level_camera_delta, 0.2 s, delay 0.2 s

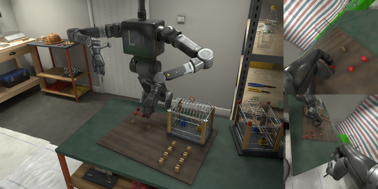R -281 533 1296, 0 100 0, 35 0 -94, 4, tips 17 33 106, 18 61 108, 6 43 74, -10 40 66, -22 39 59. L 9 703 1062, -2 100 -3, 54 4 84, 9, tips 15 -33 124, 24 -55 126, 6 -58 125, -9 -40 60, -21 -39 54. Base. Camera 757, -2 47 88, 100 4 0

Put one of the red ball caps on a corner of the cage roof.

R500500500500500500499t500500500i500499500m500500500l500500500 L532412462500483500491t502486496i498508497m500507497r499500497l500499497 B500500500
